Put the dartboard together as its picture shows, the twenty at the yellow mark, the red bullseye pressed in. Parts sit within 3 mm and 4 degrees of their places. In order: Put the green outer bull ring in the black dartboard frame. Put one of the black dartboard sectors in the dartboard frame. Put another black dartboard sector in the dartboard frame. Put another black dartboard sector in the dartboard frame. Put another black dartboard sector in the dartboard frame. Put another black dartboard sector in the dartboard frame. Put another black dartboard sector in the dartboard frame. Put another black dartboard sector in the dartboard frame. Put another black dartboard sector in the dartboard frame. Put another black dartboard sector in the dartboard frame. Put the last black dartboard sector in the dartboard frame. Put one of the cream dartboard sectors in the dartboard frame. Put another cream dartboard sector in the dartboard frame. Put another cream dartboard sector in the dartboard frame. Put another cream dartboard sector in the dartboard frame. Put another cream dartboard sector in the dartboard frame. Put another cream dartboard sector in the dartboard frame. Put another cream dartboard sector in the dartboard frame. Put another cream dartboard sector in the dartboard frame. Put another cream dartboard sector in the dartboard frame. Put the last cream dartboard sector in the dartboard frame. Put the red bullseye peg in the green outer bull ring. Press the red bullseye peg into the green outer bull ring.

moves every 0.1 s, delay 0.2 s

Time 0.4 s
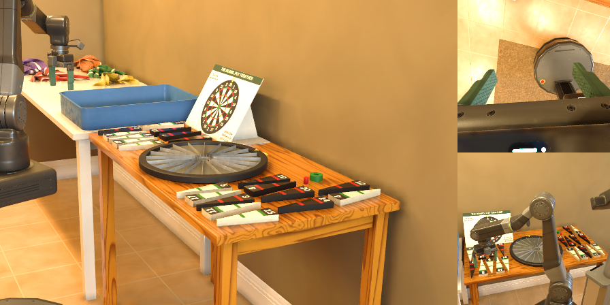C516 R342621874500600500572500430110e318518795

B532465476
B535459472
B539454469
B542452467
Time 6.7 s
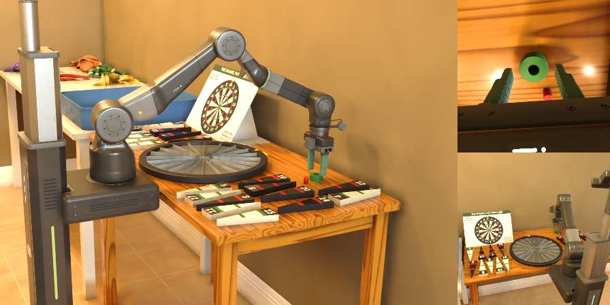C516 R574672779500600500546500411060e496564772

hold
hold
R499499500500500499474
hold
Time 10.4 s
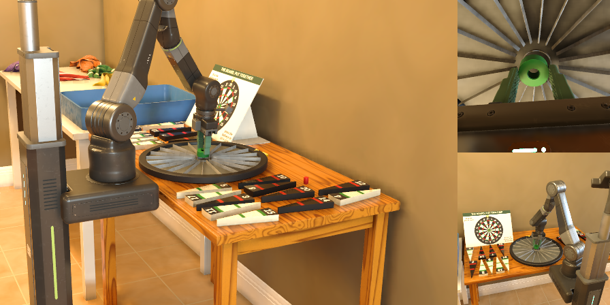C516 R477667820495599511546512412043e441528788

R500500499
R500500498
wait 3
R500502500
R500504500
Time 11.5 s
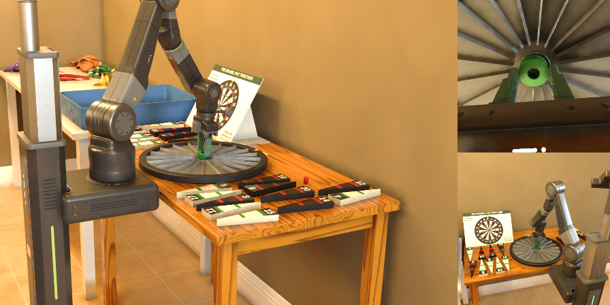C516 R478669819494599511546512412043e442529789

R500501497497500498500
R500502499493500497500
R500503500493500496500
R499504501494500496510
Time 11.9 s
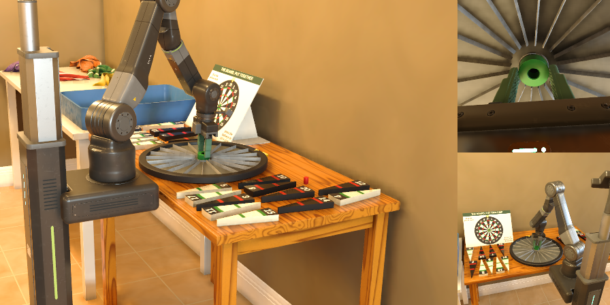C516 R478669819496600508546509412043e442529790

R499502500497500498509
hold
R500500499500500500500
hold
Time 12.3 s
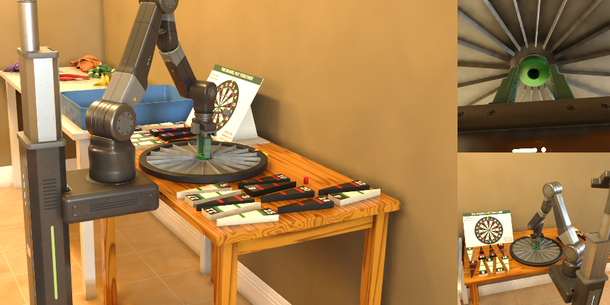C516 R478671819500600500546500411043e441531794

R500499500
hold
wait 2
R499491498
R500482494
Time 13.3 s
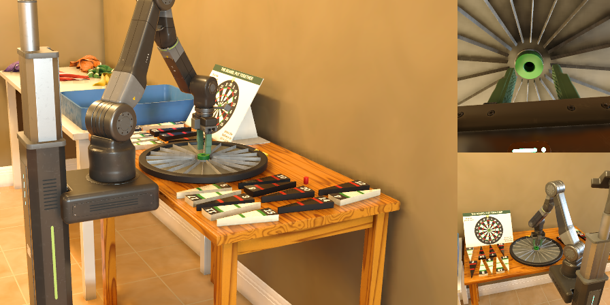C516 R478665816500600500547500412052e439527788

R510498446
R510500446
R510500446
R510500446
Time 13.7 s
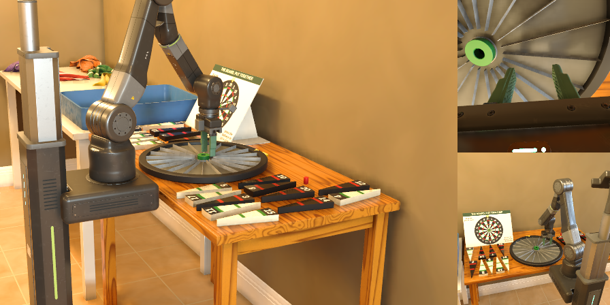C516 R483662794500600501547501411052e440523776

R511500446
R511500446
R511500446
R510500446
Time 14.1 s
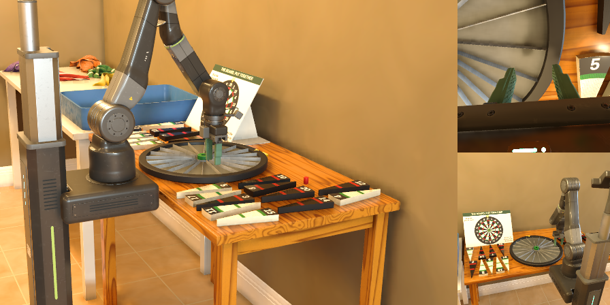C516 R488662770500600501546501411052e444522765

R511500447
R511500447
R511500446
R510501446
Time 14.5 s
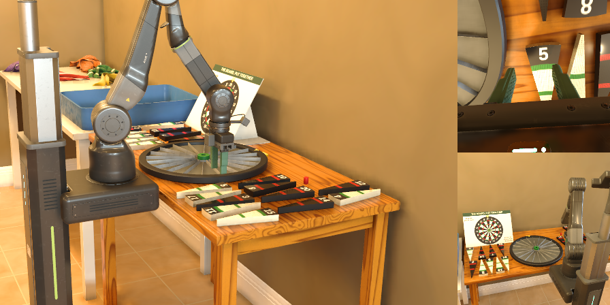C516 R492662747500600501546501411052e449522754

R510503448
R510507453
R507513466
R504516480
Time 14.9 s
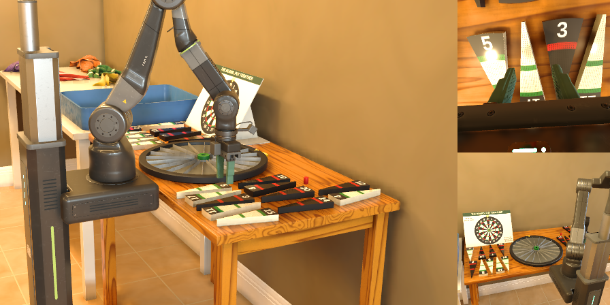C516 R497663723500600501546501411052e455524742

R502510491
R500503498
hold
hold
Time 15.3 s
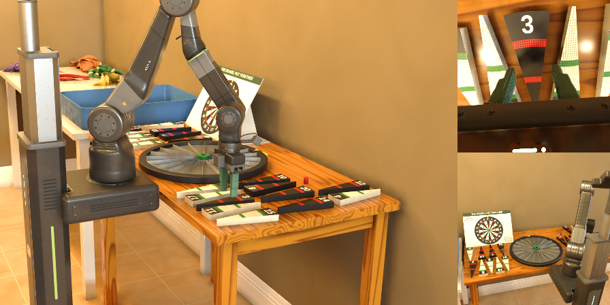C516 R499668713500600501547501412052e462528736

hold
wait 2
R499499502
hold
hold
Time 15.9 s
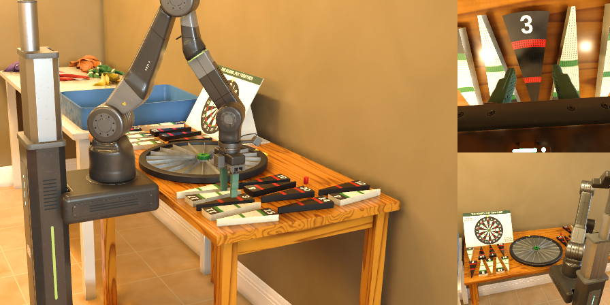C516 R499668713500600500547500411052e462528736

R499500500
hold
R499502501
R499507503500501500500
R499510503
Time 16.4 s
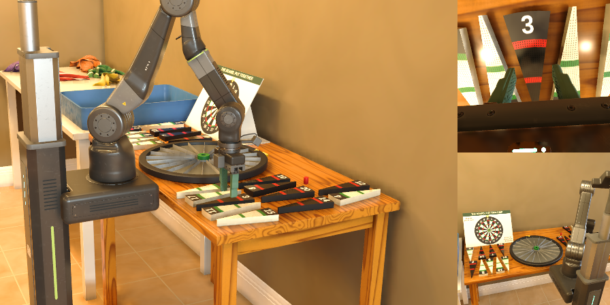C516 R499668713500600500547500411052e462528736

R500511502
R500509501
R499507501
R499504501
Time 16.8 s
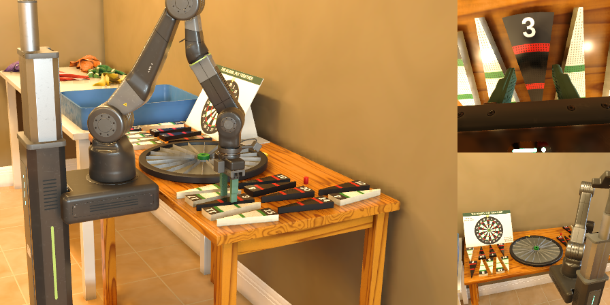C516 R499673714500600500546500411052e466531736

hold
hold
R499499500500500499479
hold
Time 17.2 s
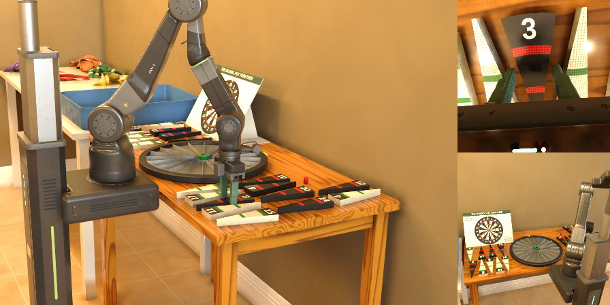C516 R499675714500600500546500411052e468532736

R499499500500500500500
hold
hold
hold
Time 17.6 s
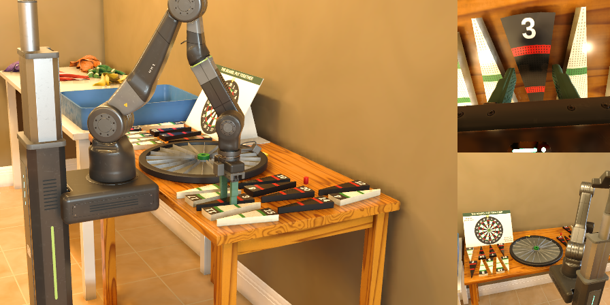C516 R499675714500600500546500411042e467532735

R499498501500500500490
R499490501500500500490
R499481501500499500500
R497472505500496500500
R494468510500491500500
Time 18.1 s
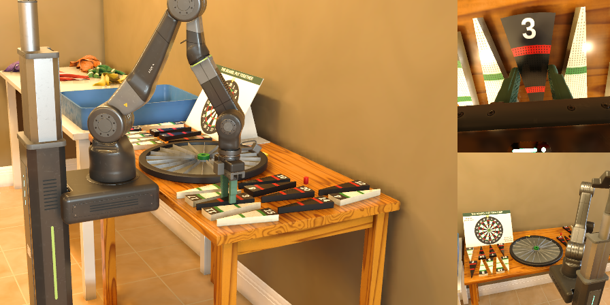C516 R499673714500600500546500411040e466531736

R491474514500486500500
R490484517500483500500
R489491519500482500500
R489494519500482500500
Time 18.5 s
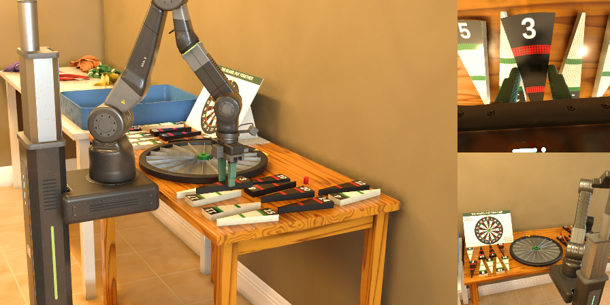C516 R497661718500600500557500418040e454524739

R489497519500482500500
R489498519500481500500
R489499519500481500500
R489499518501482500500
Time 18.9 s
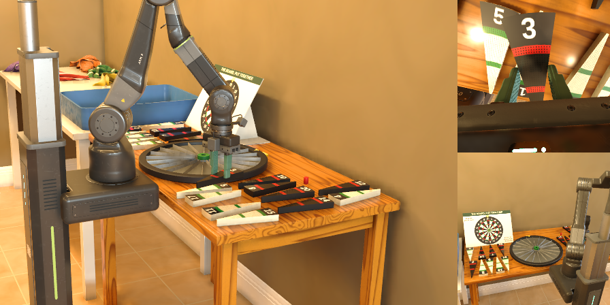C516 R493658726500600500578500437040e447521744

R489499518501482500500
R489499519500482500500
R489500519500482500500
R489500519500482499500
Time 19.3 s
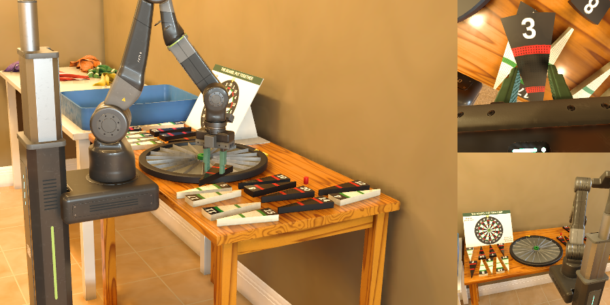C516 R488658734500600500593500462040e443519747

R489499519501482500500
R489499518501481500500
R489500518500481500500
R490499519500482500500
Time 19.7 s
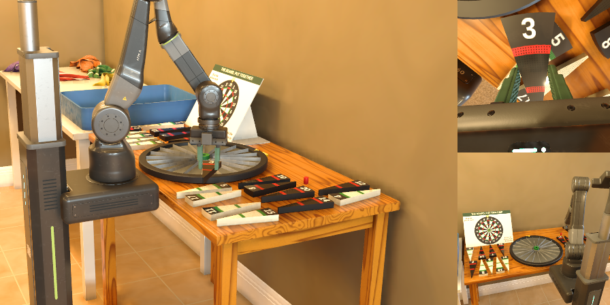C516 R484658742500600500599500486040e439518751

R489499519500482500500
R489500518501482500500
R489500518501482500500
R489499518500482500500
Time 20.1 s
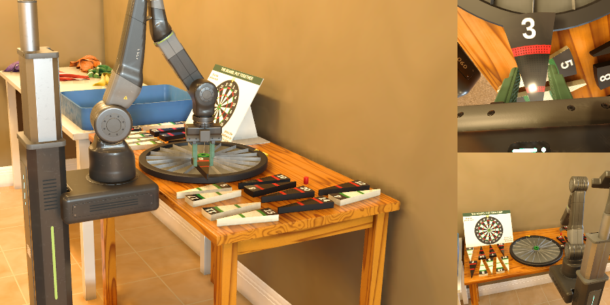C516 R479658751500600500598500519040e436517754

R490499519500482500500
R490500519500482500500
R489500518500481500500
R489499518501481500500
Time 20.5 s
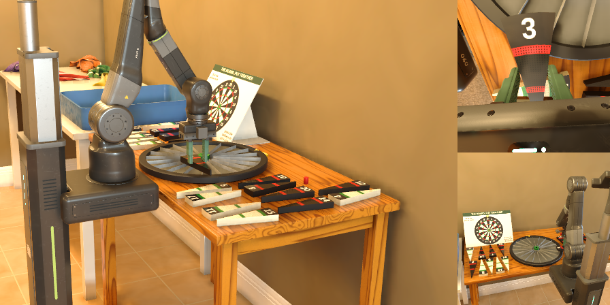C516 R474658759500600500589500545040e432517757

R489499518501482501500
R489500518500482501500
R490500519500482500500
R490499519501482500500
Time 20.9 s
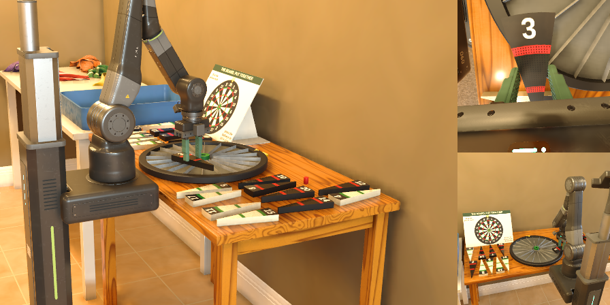C516 R469658767500600500572500569040e429517759

R489499518501482500500
R489500518500482500500
R489500518500481500500
R490499518501481500500
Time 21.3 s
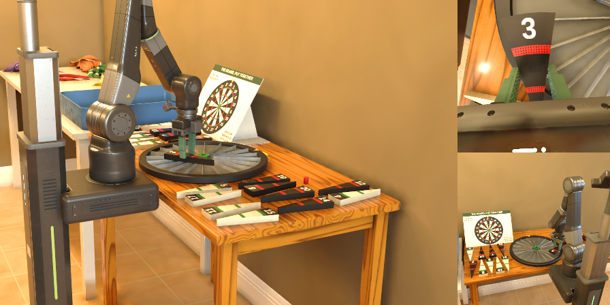C516 R465658776500600500550500586040e426516762

R490499518501482500500
R490500518500482501500
R489500518500482501500
R489499518500482500500
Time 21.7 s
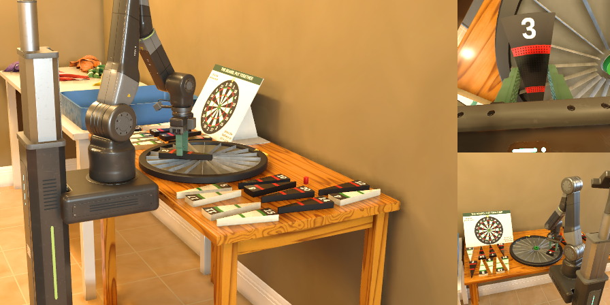C516 R460658784501600500523500597040e424516765

R490499518500482500500
R490500518501482500500
R490501518501481500500
R490502518500481501500
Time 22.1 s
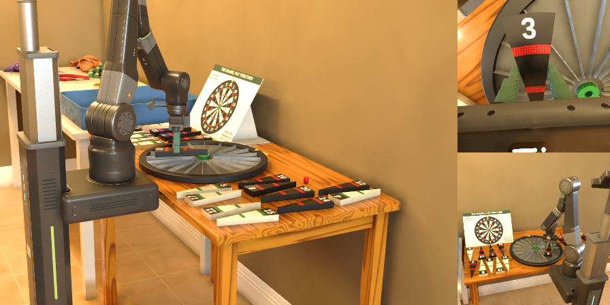C516 R455658792501600499495501600040e422517768

R490505518500482501500
R490509518500483500500
R492514513500487500500
R495517507501492500500
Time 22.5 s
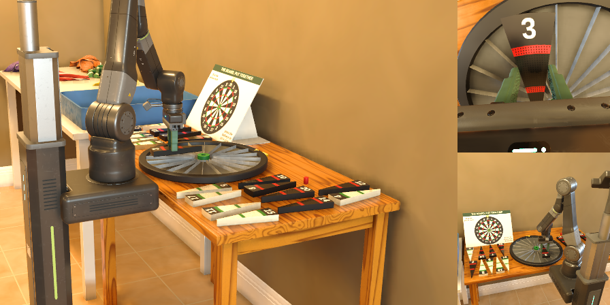C516 R451659800500600500467500594040e420518773

R498512502
hold
hold
hold
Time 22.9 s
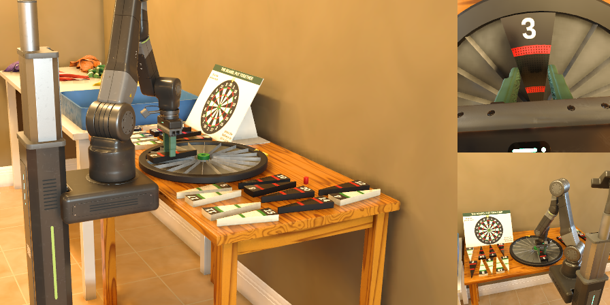C516 R448666805500600500454500589040e422521782

hold
hold
R501499499
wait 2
R500500499
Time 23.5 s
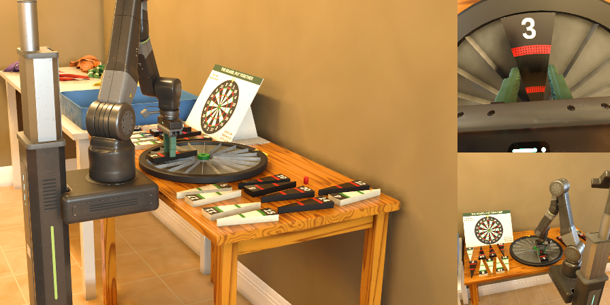C516 R448666804500600500454500589040e422521782

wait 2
R500503500
R500506500
R500508500
R500507499
R500505499
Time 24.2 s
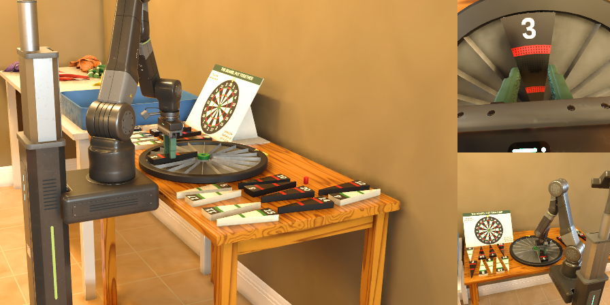C516 R449667804500600500454500589040e423522784

R500504500
hold
R500501499500499500515
hold
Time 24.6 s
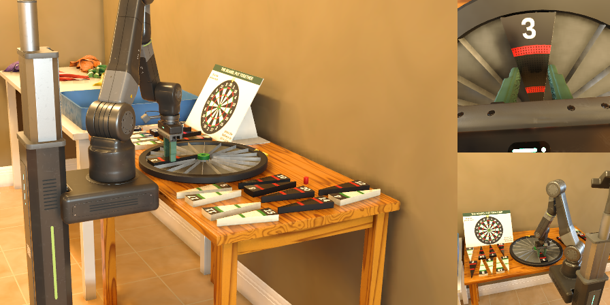C516 R449670804500600500454500589040e425524788

hold
hold
hold
hold
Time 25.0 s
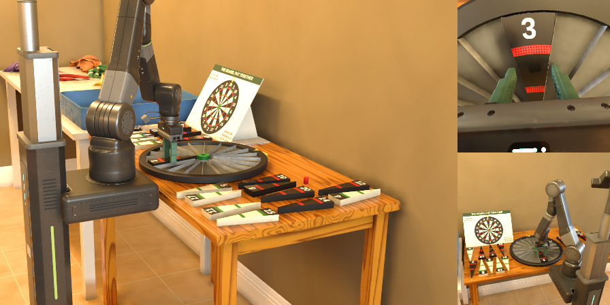C516 R449671804500600500454500589055e425524788

R500491501
R500483505
R500481517
R500485531
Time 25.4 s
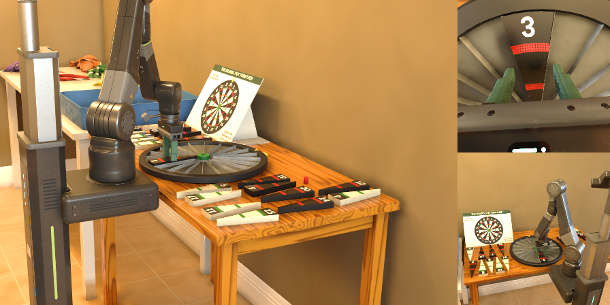C516 R449668805500600500454500589055e424523786

R500491543
R500496549
R501498552
R501499553
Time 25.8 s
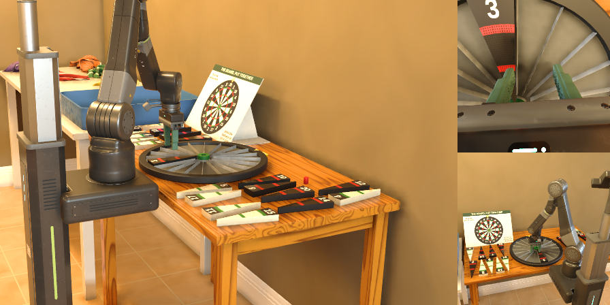C516 R449662820501600500454500589055e421522785

R500500552
R500500551
R500499552
R501499552
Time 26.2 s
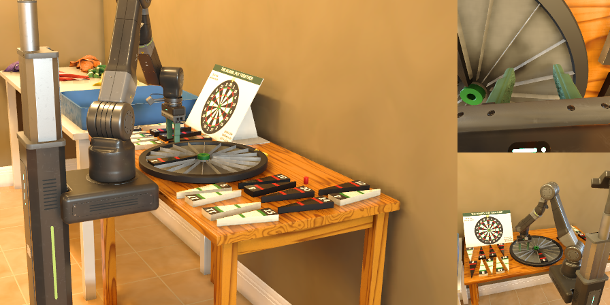C516 R449662841501600500454500589055e421527796

R501500551
R500500551
R500499552
R500499552501499500500
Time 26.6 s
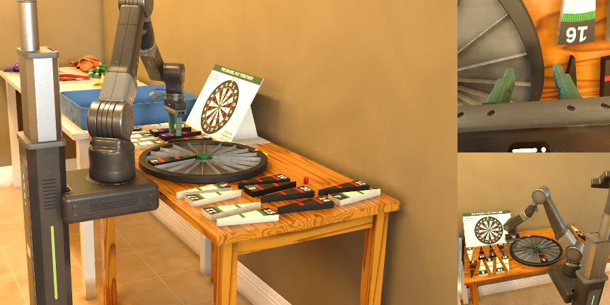C516 R449662868500600500453500589055e421535809

R500499551
R500500551
R501503549
R501506545
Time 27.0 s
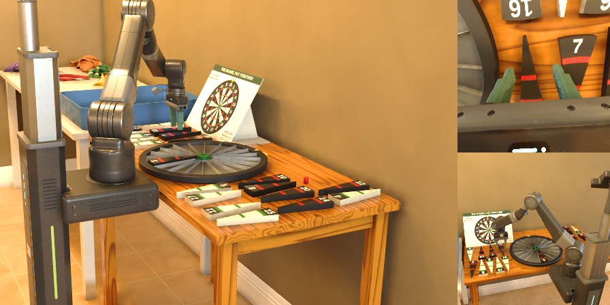C516 R449662891500600500453500588055e421546821

R500511532
R499515518
R499510507
hold
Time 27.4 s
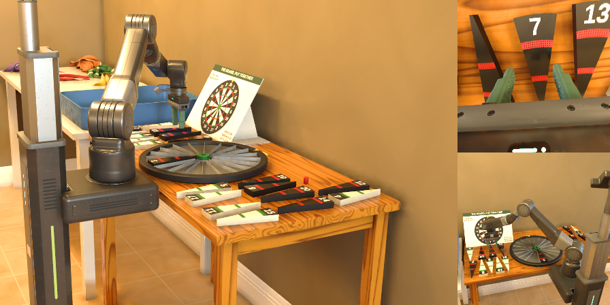C516 R449667909500600500453500588055e421560833

hold
R500498498500500500500
hold
R500499499
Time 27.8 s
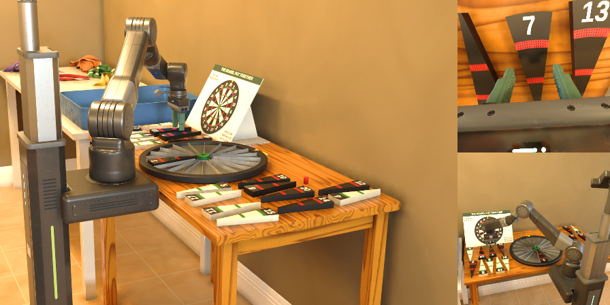C516 R449668910500600500453500588055e421562835

R500500499
R499504499
R499509499
R499511499
R500510499
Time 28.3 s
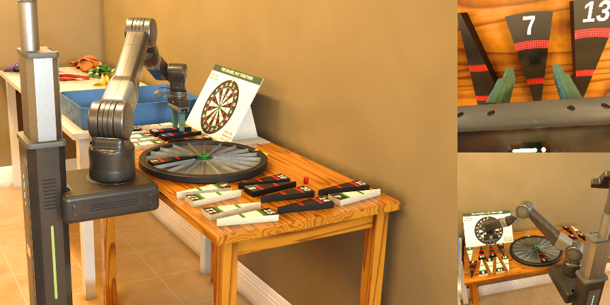C516 R449670910500600500453500588055e421563835

R500507499
R500505499
hold
hold
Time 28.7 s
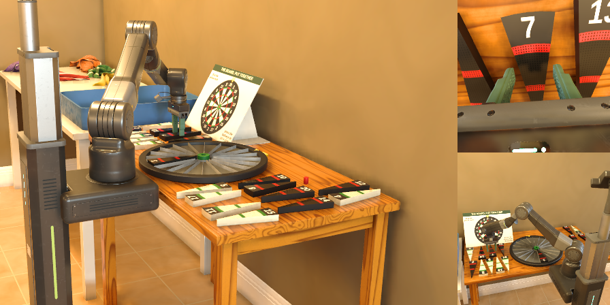C516 R449674910500600500453500588055e422565836

R499499499500500500477
hold
hold
hold
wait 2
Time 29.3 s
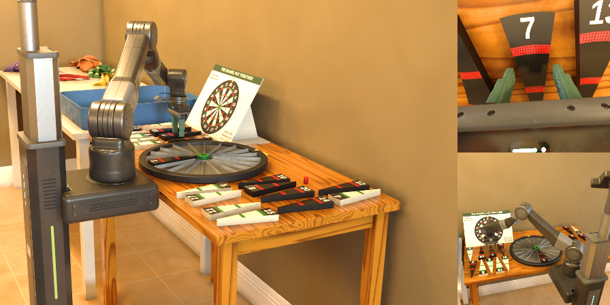C516 R449675910500600500453500588046e422566837

R500497498500500500490
R500489498500499500490
R500480498500500500500
R499471493500502500500
R499467484500503500500
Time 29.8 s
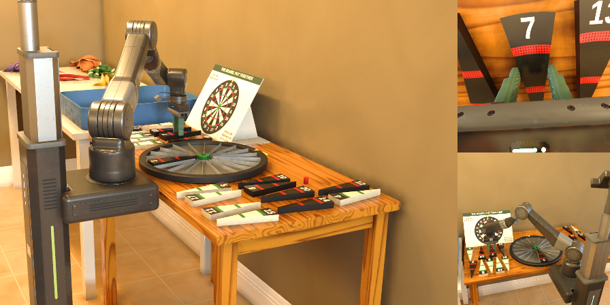C516 R449673910500600500452500588039e422565836

R498471469500506500500
R498480456500509500500
R497489448500511500500
R497496446500512500500
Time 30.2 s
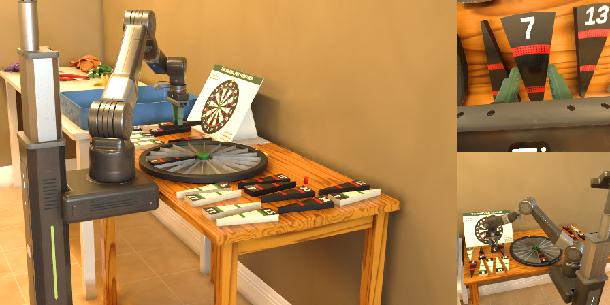C516 R449661903500600500457500590039e421554828

R497498446500511500500
R498499446499511500500
R498499446499512500500
R497499446500512500500
